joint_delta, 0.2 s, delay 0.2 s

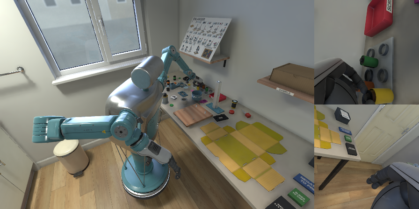R joints 59 132 -19 131 119 -56 23, 382 -385 1042, 0 0 -100, 100 0 0, 96, tips 15 -12 123, 21 106 124, 4 106 125. L joints 21 125 -66 100 141 8 -41, 339 721 808, -7 42 -90, -98 -18 0, 7, tips 18 -31 106, 18 -62 108, 7 -45 63. Torso joints 155. Base. Camera 524 -662 1541, -36 74 -57, 92 38 -9

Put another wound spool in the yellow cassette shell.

L500499500499499500500503t500503500i500499500m500500500 B500500500
